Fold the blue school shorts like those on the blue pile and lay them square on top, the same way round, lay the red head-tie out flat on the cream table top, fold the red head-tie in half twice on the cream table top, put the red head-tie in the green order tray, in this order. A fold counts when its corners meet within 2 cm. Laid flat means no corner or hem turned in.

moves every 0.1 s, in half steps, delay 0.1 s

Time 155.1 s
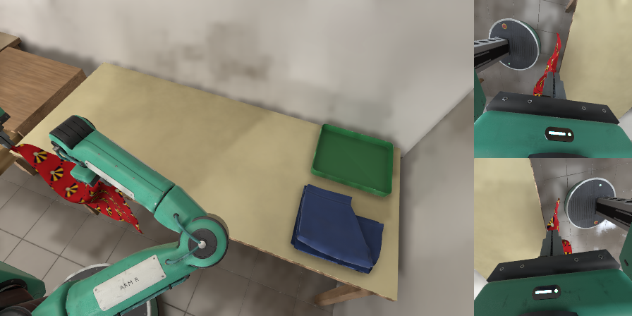C556 R416672336500600500467500406001e490640287 L328672368500600500534500594002e239641374

hold
hold
hold
hold
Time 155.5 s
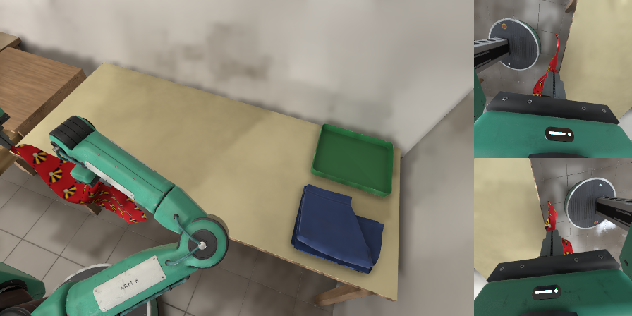C556 R416672337500600500467500406001e490640287 L329672368500600500534500594002e239641374

hold
hold
hold
hold
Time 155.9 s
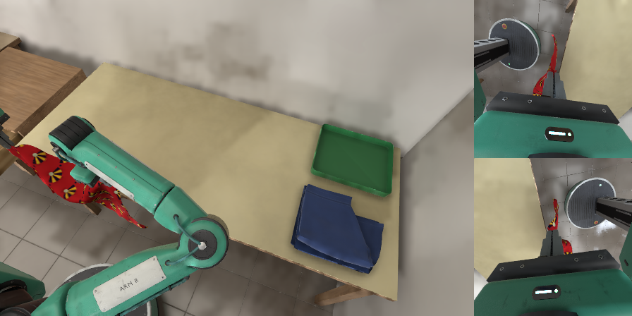C556 R416672336500600500467500406001e490640287 L329672368500600500534500594002e239641374

hold
hold
hold
hold
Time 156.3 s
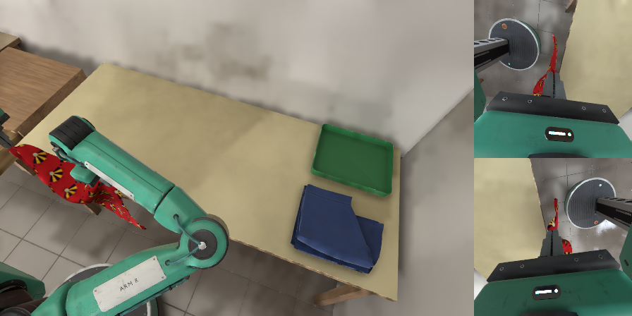C556 R416672336500600500467500406001e490640287 L329672368500600500534500594002e239641374

hold
hold
hold
hold
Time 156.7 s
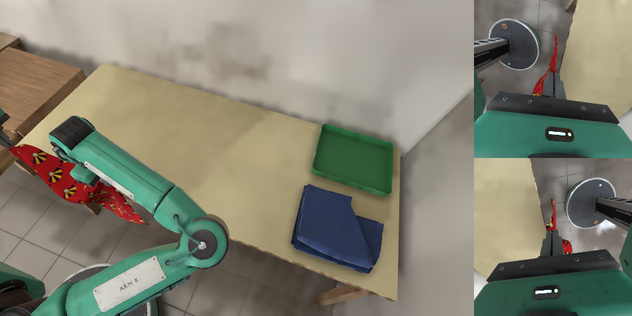C556 R416672336500600500467500406001e490640287 L328672368500600500534500594002e239641374

hold
hold
hold
hold
hold
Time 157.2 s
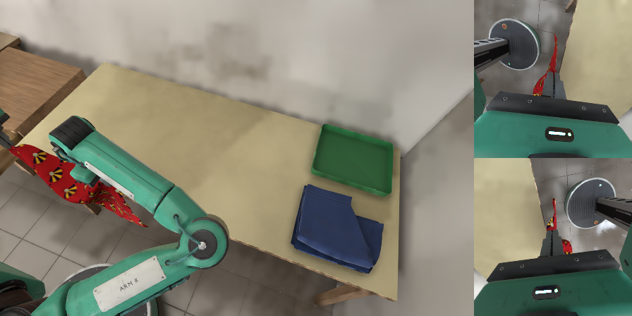C556 R416672336500600500467500406001e490640287 L328672368500600500534500594002e239641374

hold
hold
hold
R503498497 L495498498
R508498494 L489498500
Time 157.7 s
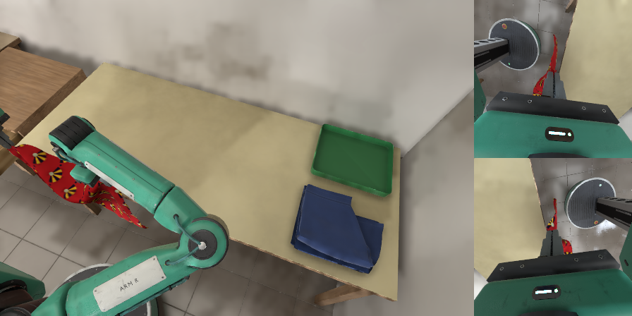C556 R416672336500600500467500406001e490640287 L328672368500600500534500594002e239641374

R514498492 L484498503
R517498490 L480498505
R520498491 L480500505
R520498491 L480500505
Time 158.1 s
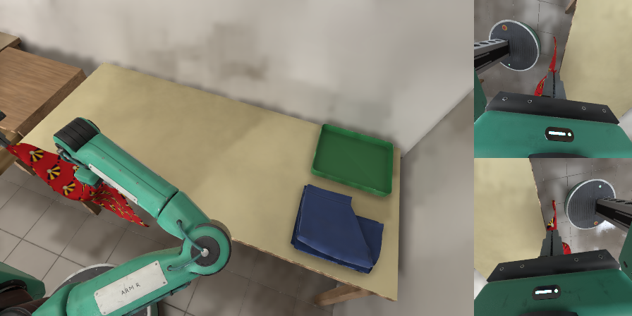C556 R419672335500600500467500406001e492641284 L325672369500600500534500594002e236642373

R518500492 L480498505
R516500491 L484498503
R510498493500500500500 L487498501
R506498495 L492498501
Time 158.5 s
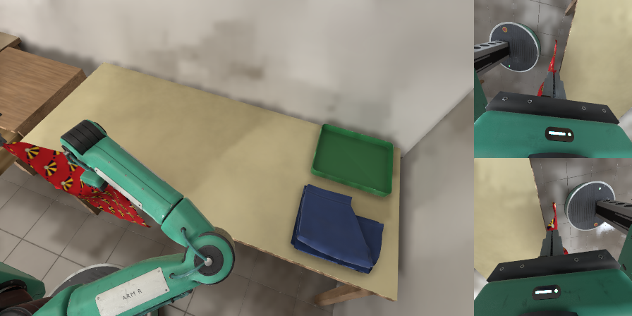C556 R423672334500600500467500406001e494642280 L322672370500600500534500594002e232644371

hold
R501498497 L497500499
hold
hold
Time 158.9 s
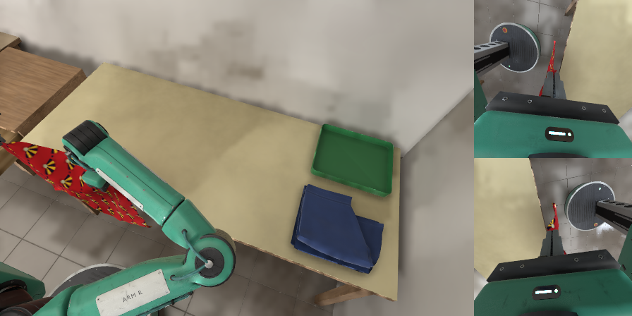C556 R424672334500600500467500406001e494643279 L320672371500600500534500594002e231644371

hold
hold
hold
hold
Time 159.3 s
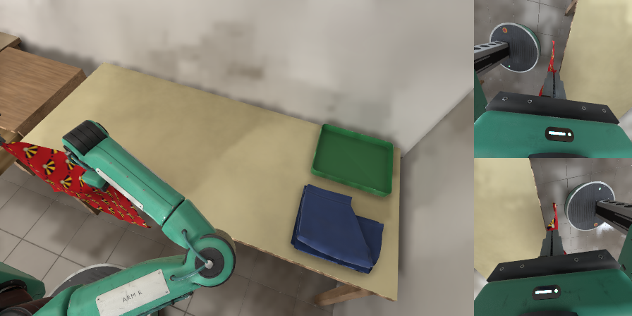C556 R424672333500600500467500406001e494643279 L320672371500600500534500594002e231644371

hold
hold
hold
hold
hold
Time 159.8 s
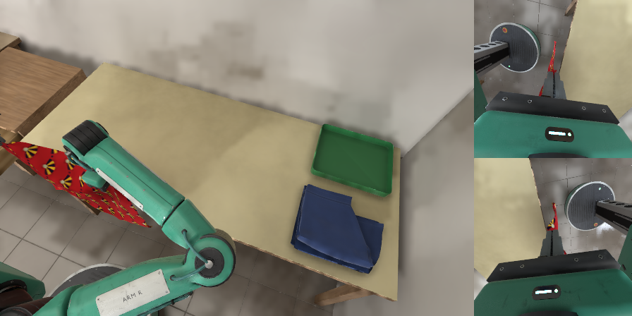C556 R424672333500600500467500406001e494643279 L320672371500600500534500594002e231644371

hold
hold
hold
hold
